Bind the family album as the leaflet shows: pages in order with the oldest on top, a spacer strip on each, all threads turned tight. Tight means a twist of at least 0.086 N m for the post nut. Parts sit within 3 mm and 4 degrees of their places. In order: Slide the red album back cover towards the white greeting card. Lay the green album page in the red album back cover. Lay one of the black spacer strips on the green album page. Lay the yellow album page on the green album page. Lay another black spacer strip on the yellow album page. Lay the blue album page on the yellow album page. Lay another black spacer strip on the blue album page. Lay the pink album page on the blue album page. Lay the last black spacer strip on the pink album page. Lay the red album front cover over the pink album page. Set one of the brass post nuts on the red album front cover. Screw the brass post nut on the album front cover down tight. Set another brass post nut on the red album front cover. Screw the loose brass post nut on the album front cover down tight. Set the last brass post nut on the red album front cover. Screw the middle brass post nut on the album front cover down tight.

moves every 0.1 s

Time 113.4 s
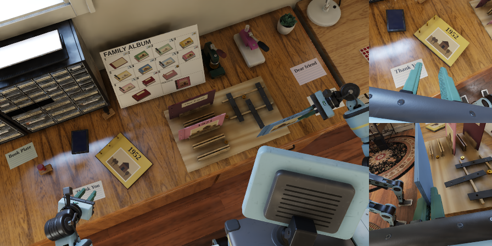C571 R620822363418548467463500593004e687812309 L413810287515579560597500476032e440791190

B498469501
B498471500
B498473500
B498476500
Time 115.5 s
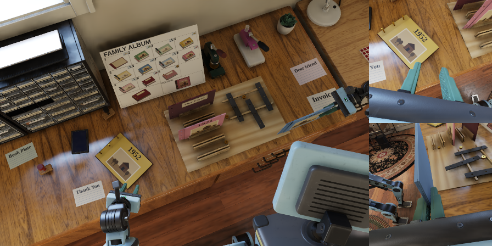C571 R640822366418548467463500593004e710811313 L453809292509579560599500485036e465792188

L553498512500494499500e500501500
L553499514499494499500
L552497517500494500500
L551499518499494499500
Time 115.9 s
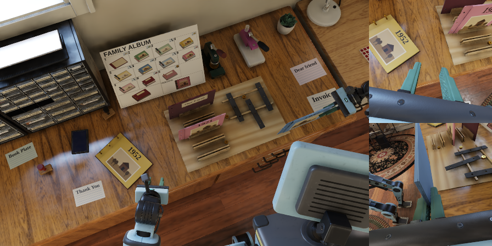C571 R640822366418548467463500593004e710811313 L476809298503580560600500494036e464791191

L550498520499493499500
L550498521499493500500
L549499522500494500500
L548499524500494499500
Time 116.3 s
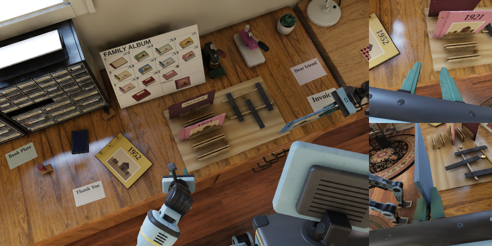C571 R640822366418548467463500593004e710811313 L494808306498580560600500503036e459784208

L548499525499493499500e498478562
L548499527499493500500
L546500528500494500500
L545503530500494500500
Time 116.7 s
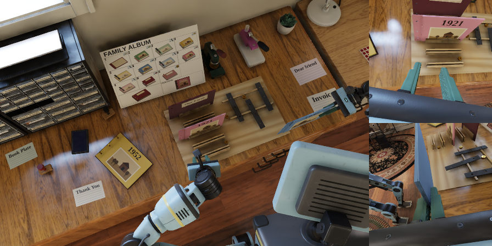C571 R640822366418548467463500593004e710811313 L518808319492581559599500514036e460775236

L543504531500494500500e522483566
L542507533499494500500e528486564
L540509536499494500500e531490559
L537512538500494500500e534496554
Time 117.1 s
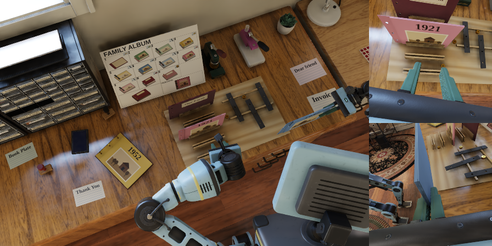C571 R640822366418548467463500593004e710812313 L535811334487581557597500523036e472769264

L534515539500495500500e535498547
L530517540500495500500
L527519542500495500500
L523522544500496500500
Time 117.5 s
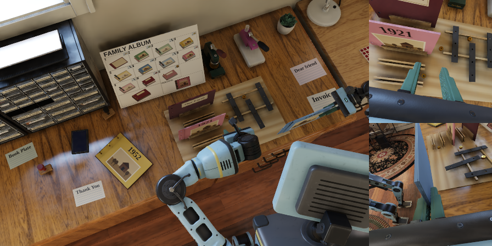C571 R640822366418548467463500593004e710811313 L549819351482582555595500531036e488770283

L520524545500496500500
L519525545500497500500
L518525545501497500500
L518525545501497500500e538516521
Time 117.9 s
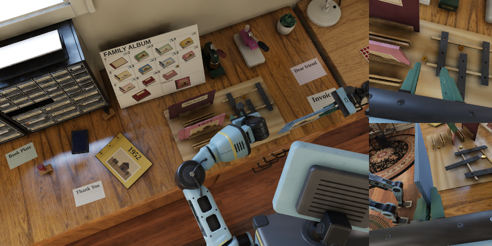C571 R640822366418548467463500593004e710811313 L557830370479582553593500536036e504777295

L516526542500496500500e541514519
L511526530e531515513
L505524515
L500516505
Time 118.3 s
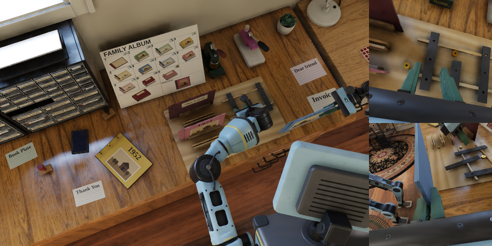C571 R640822366418548467463500593004e710811313 L562840381477582552592501539036e517783301

L498505502
hold
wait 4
L499500500
hold
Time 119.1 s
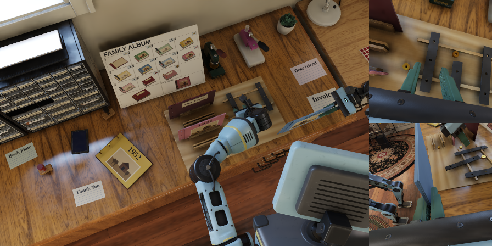C571 R640822366418548467463500593004e710811313 L562841381478582553592500538036e517784300

hold
hold
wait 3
L499508504501499500497
L497516508
